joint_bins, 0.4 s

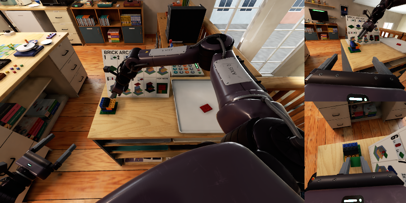R joints 94 37 -108 85 -40 9 -95, 627 -75 116, 31 48 -82, 84 -55 0, 31. L joints 61 86 -108 117 21 23 -119, 462 200 129, 60 -78 -19, -79 -61 0, 110. Torso joints 771. Base. Head -31 51. Camera 121 -37 616, 54 -32 -78, -51 -86 0

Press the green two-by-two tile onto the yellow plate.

121 116 126 114 134 133 120 0 128 128 128 128 128 128 128 255 128 128 128 128 128 128
